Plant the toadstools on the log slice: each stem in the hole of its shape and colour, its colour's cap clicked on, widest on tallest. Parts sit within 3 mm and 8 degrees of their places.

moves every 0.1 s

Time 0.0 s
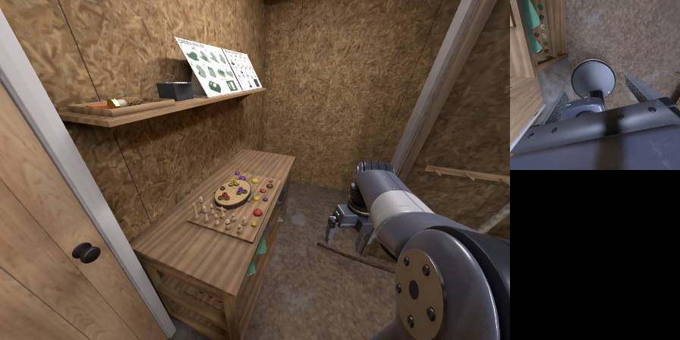C529 R567612338500600500600500502110e535533262

hold
B501498502
B504494508
R501500500 B508488516
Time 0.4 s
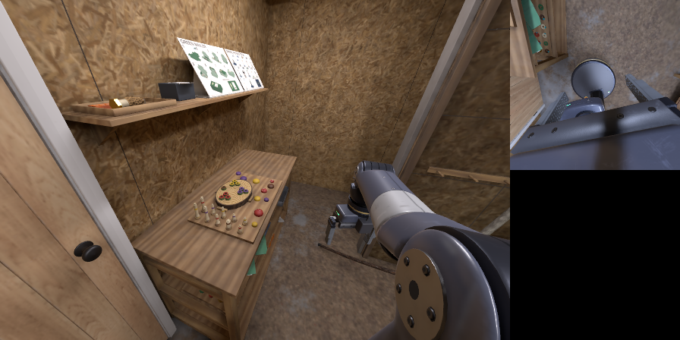C529 R567612338500600500600500502110e535533262

B512482524
B516475532
B519470539
B523465547
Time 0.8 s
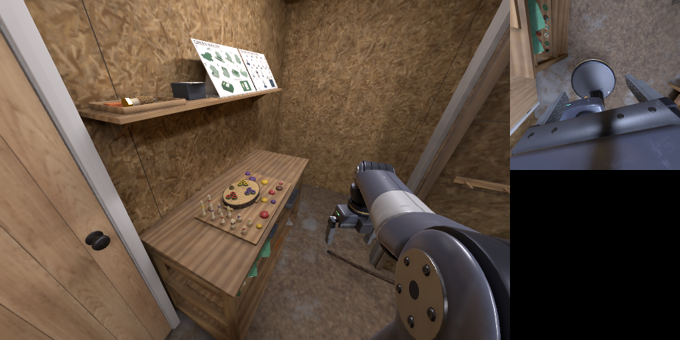C529 R567612338500600500600500502110e534533261

B526462553
B529458558
B533453564
B535449568
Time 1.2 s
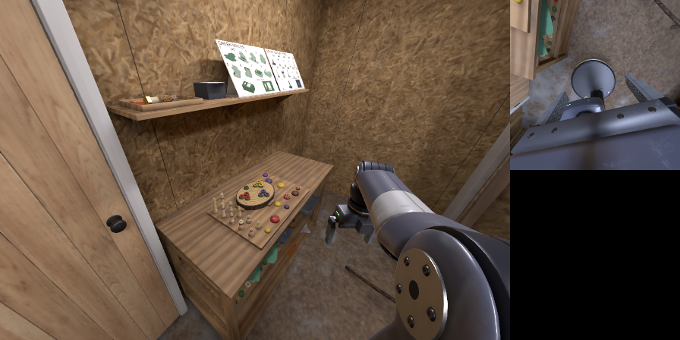C529 R567612338500600500600500502110e533533260

B537447572
B539446574
B541444578
B541443579
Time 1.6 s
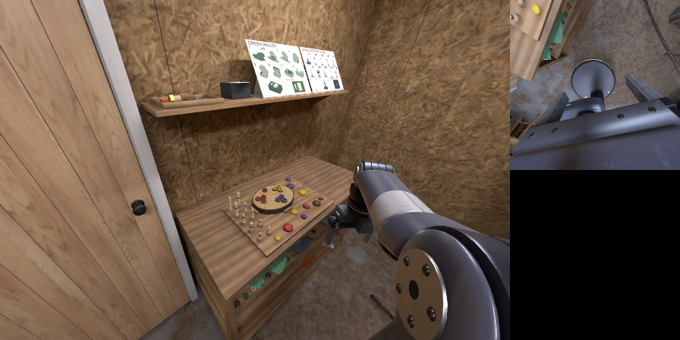C529 R567612338500600500600500503110e532533260

B541442580
B540443578
B541443578
B539445576
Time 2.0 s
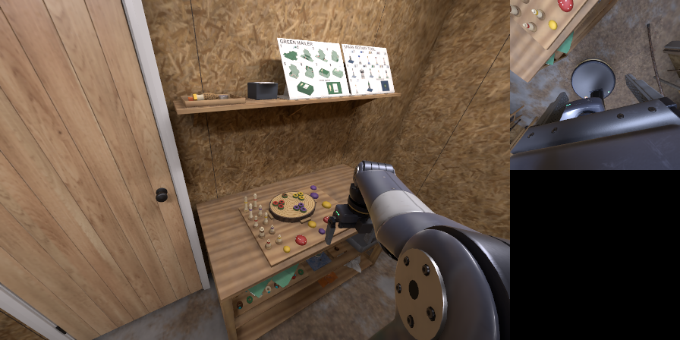C529 R567612338500600500600500503110e532533260

B538446574
B536449570
B534452567
B532455562
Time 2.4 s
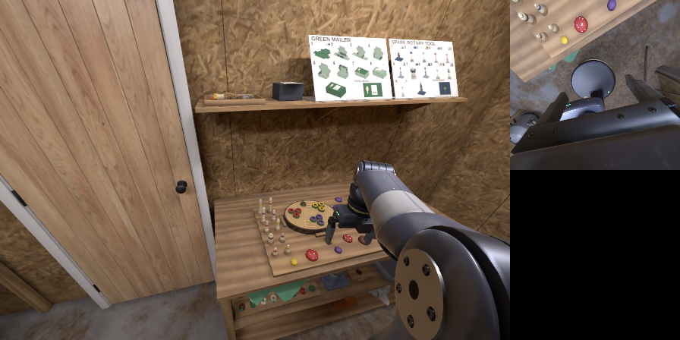C529 R567612338500600500600500503110e533533260

B528460554
B524464548
B521468543
B517474535
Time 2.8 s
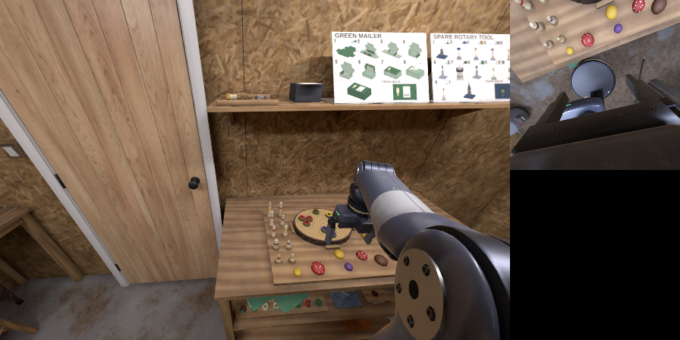C529 R567612338500600500600500503110e534533261

B513479528
B510485520
B506491513
hold
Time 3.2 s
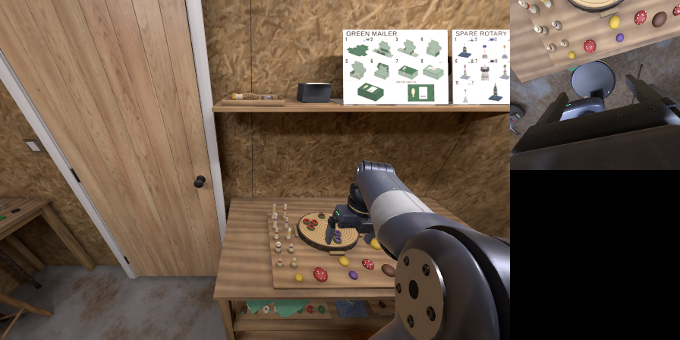C529 R567612338500600500600500503110e535533261

hold
hold
hold
hold
B503496500
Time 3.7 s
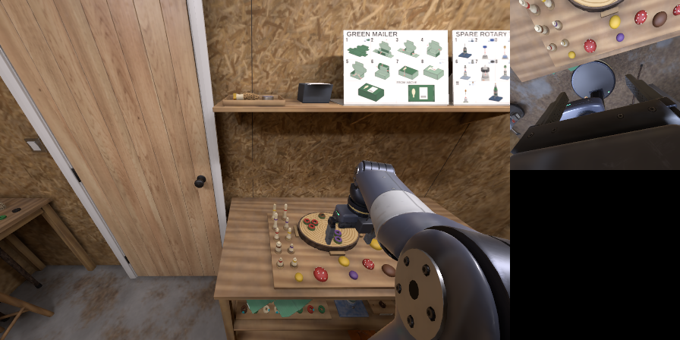C529 R567612338500600500600500503110e535533262

B510485498
B519472497
B525464496
B525463496
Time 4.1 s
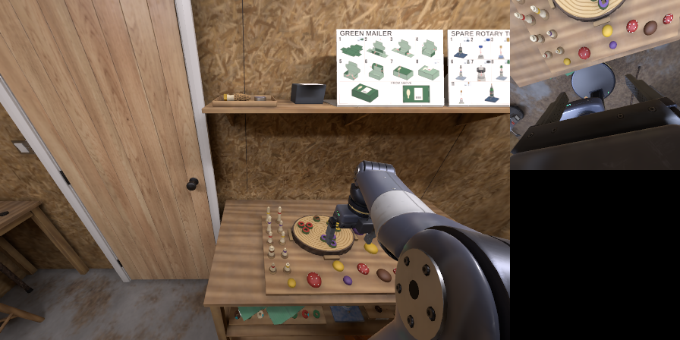C529 R567612338500600500600500503110e535533262

B521469497
B511483498
hold
hold
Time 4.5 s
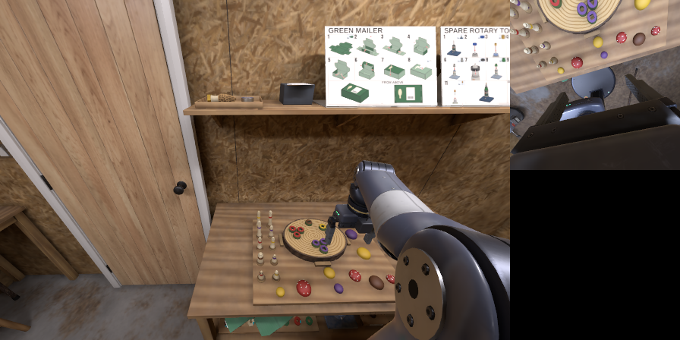C529 R567613338500600500600500503110e535533261

hold
hold
hold
hold
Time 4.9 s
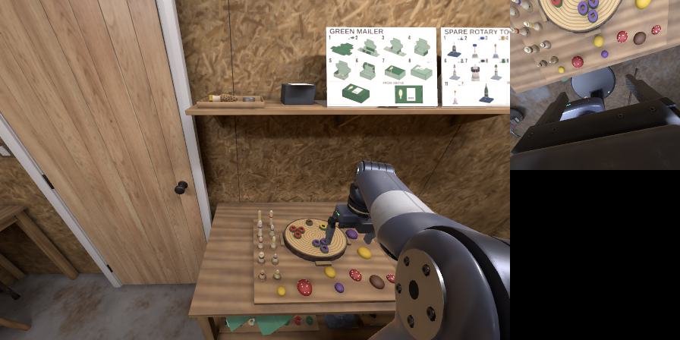C529 R567612338500600500600500503110e535533262

hold
R492508502500500500460
R483517505500500500460
R475525507500500500460
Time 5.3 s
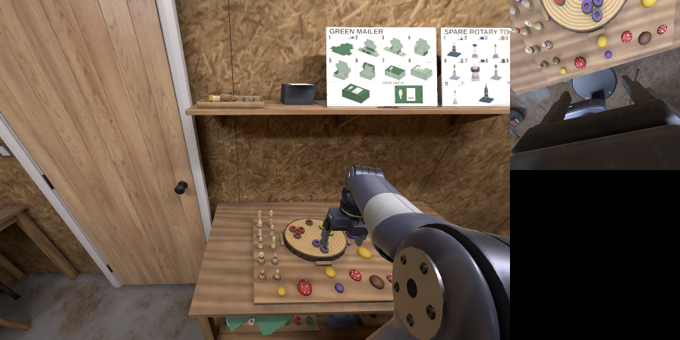C529 R562617339500600500600500503093e535533262

R470531508500500500460
R467535509500500500460
R467534510500500501460
R467535510500500501460
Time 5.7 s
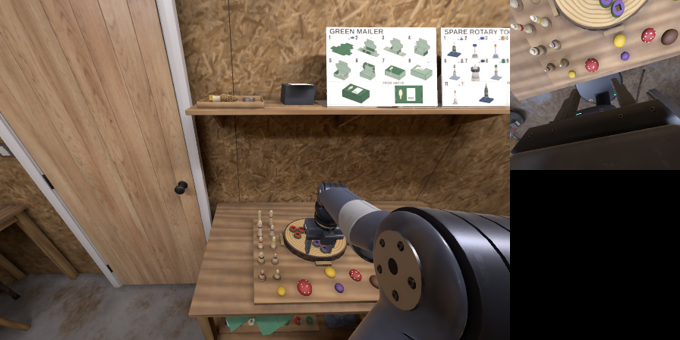C529 R547633344500600500600500502057e536533269

R467535509500500500468
R468536509
R468537509
R470536508
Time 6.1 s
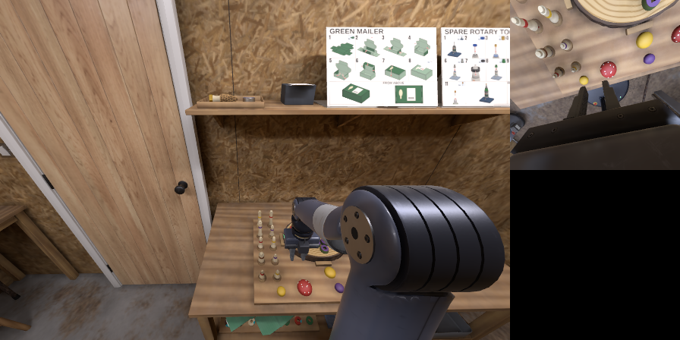C529 R533649348501600499600499502030e534536281

R470537509
R472538508
R475539507
R483534504
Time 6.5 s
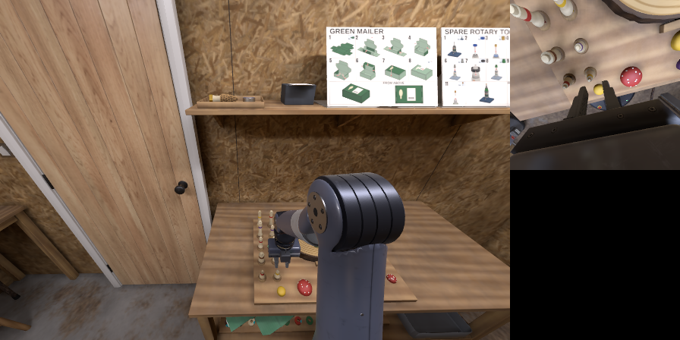C529 R521666351501600499600499502030e529541296

R491525502
R497512500
hold
R501499500500500501500
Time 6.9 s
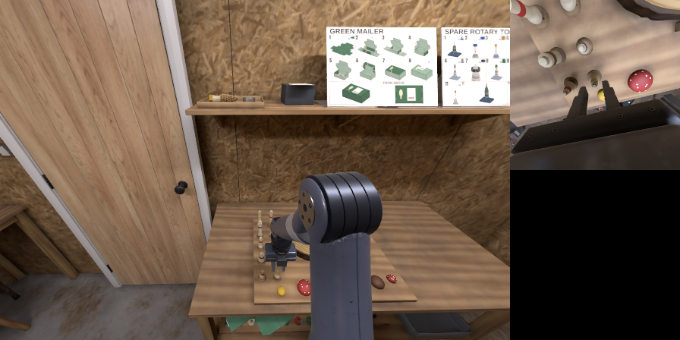C529 R519671351500600499600500503030e527544301

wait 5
R501499499
hold
hold
R500508499
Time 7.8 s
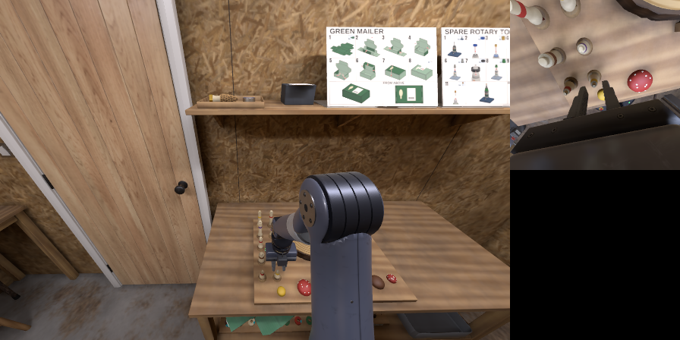C529 R520671351500600499600500503030e528544301

R499517499
R499518499
R500514499
R500507499
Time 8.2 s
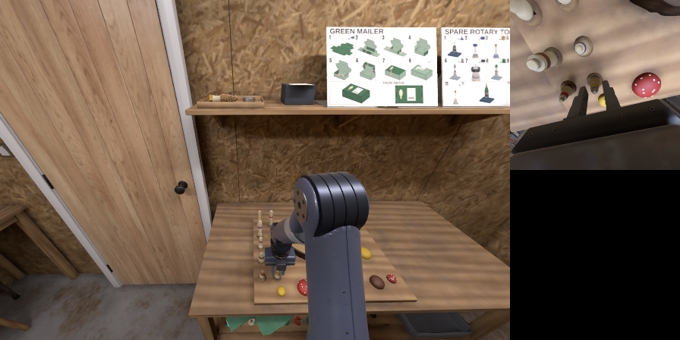C529 R519678351500600499600500503030e526547307

hold
hold
R501499499500500500470
hold
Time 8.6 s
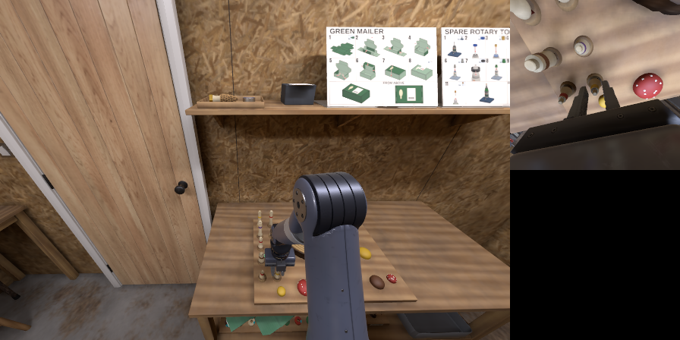C529 R519678351500600499600500503024e526547307

hold
hold
R500500500
hold
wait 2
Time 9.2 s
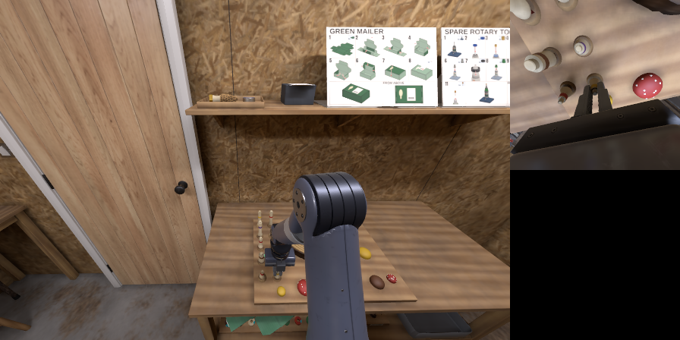C529 R519678351500600499600500503013e526547307

R501486500
R503473502
R515468510
R529470521500501500500
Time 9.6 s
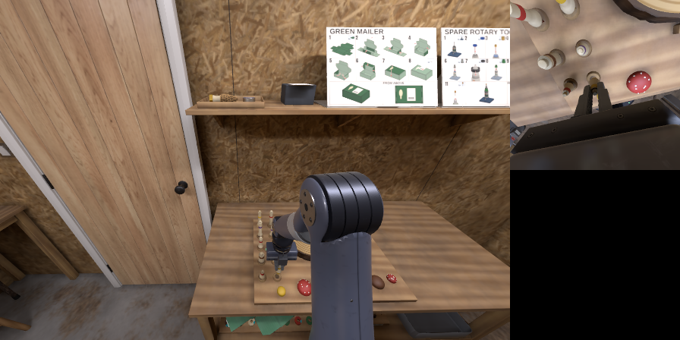C529 R522669353500600499600500503013e529544301

R538475528500503500500
R541482530500503500500
R542487531500503500500
R543489532501503499500
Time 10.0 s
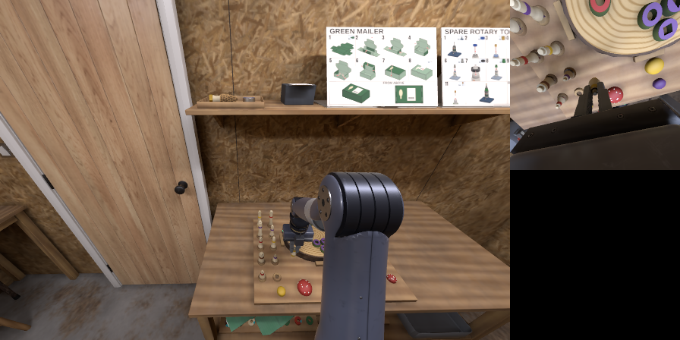C529 R539660366499600499600501498013e536545303

R543491532501503499500
R542493532500503499500
R543494533500503500500
R543495533501503500500
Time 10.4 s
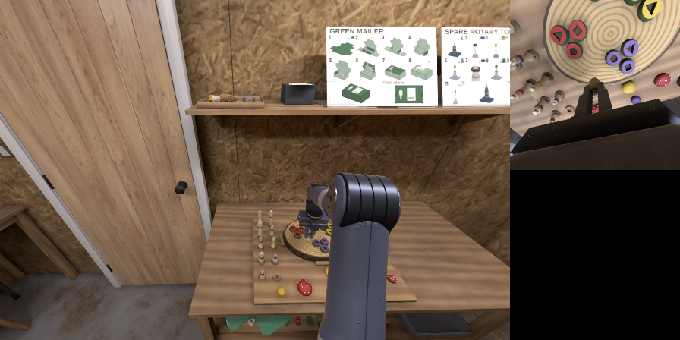C529 R558657381499600499600501494013e545551312

R544497533501503500500
R542498532500503499500
R543499533500503499500
R543501533501503500500
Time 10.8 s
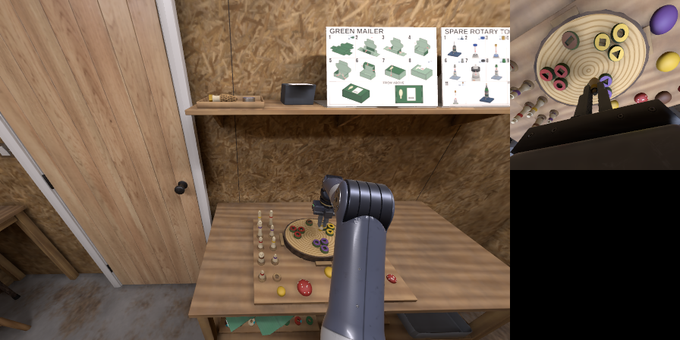C529 R577656395500600499599500489013e554562322

R543505532501503500500
R540509529
R529514522501501499500
R516516513
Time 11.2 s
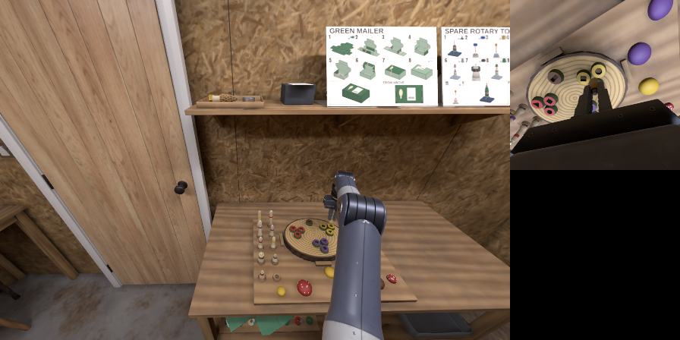C529 R593661408499600499599501486013e563580332

R507510505
hold
hold
hold
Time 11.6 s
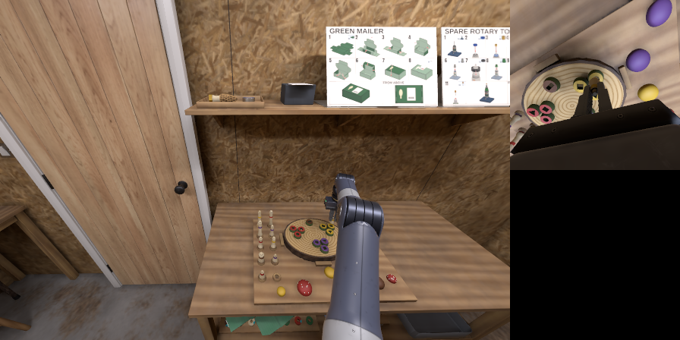C529 R595664409500600500599500486013e564582333

hold
hold
hold
R499499499
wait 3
R501502498
R502505497
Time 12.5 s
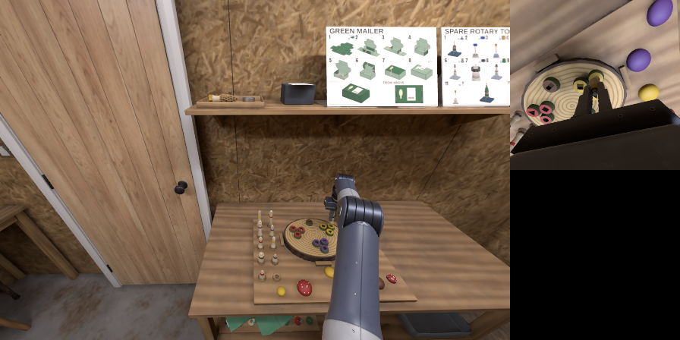C529 R595665409500600500599500486013e564582333

R501507498
R500508499
R500511499
R500512499
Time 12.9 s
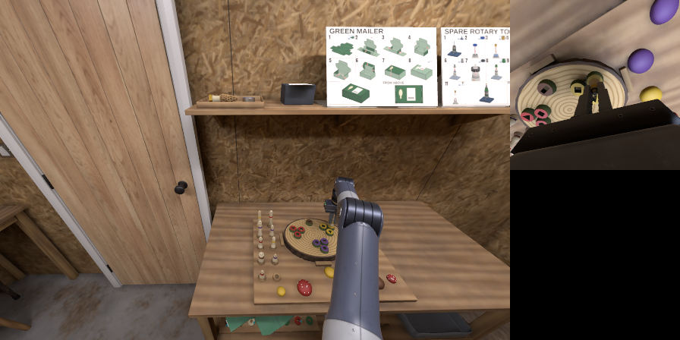C529 R596669409500600500599500486013e565584334

R499508499
R499501499
hold
hold
R499501499500500501511
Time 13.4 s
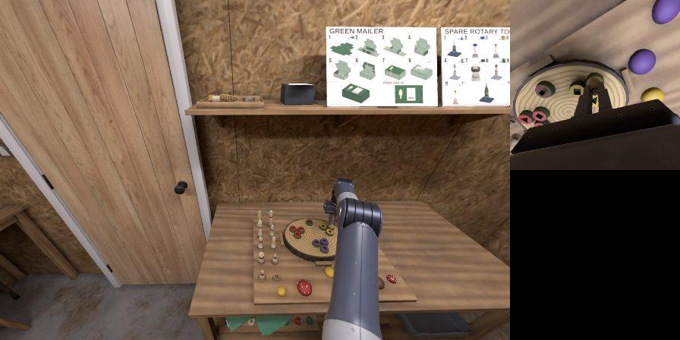C529 R596670409500600500599500486013e565584334

hold
R500499499500500500500
hold
R500491499
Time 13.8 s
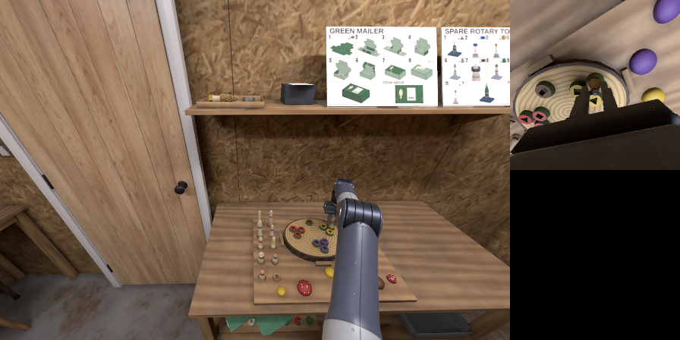C529 R596670409500600500599500486024e565585334

R500480499
R497467497500500500506
R490457494
R478460488
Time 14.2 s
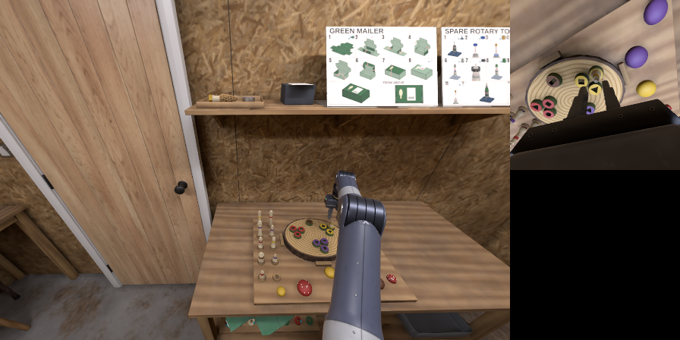C529 R594657408500600500599500486030e563578331

R465473481
R456486476
R453495474
R453500474
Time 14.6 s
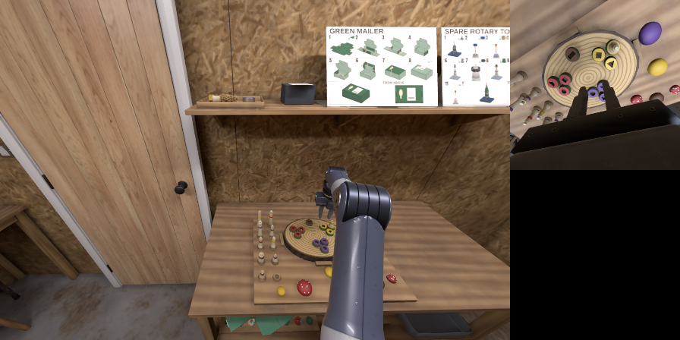C529 R576650399500600500599500486030e553562322

R453503474
R453506474
R452508474
R453510475
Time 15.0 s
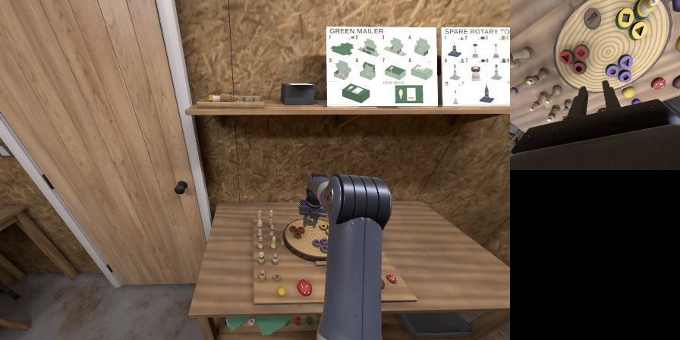C529 R555652388500600500599500486030e543552314

R454512475
R455514475
R455515475
R456517476
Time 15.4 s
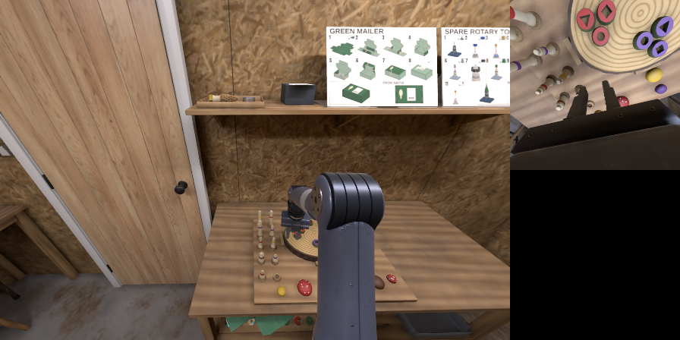C529 R535659377500600500599500486030e534548309

R457521477500501500500
R465523481
R478523488
R489518493
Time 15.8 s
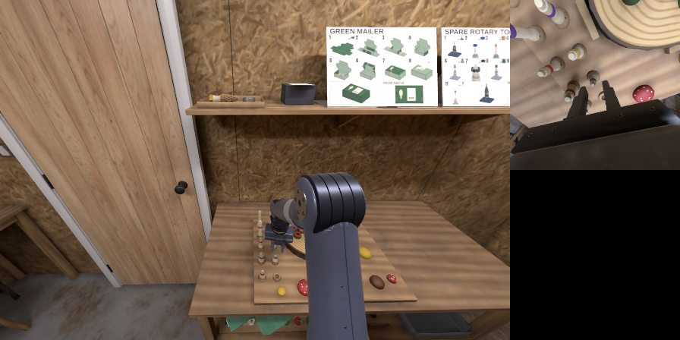C529 R520668369501600500599499485030e527549310

hold
R500500499
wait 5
R501500500
hold
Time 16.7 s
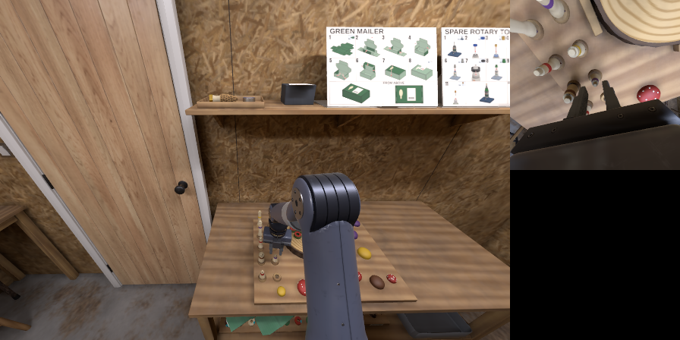C529 R519671369500600500599500485030e527550311

hold
hold
R501509499
R501518499
R501519500
